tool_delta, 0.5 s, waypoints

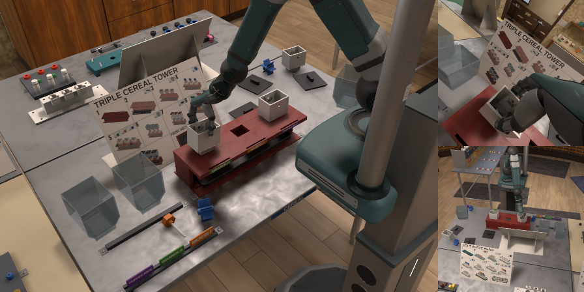R -83 813 1010, -4 97 -23, -72 13 68, 55, tips 16 11 125, 21 83 126, 4 80 125. Base. Camera 1811, -3 66 75, 100 4 0

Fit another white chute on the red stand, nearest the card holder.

R502502522500501500485t499518497i500495500m500489498 B500500500
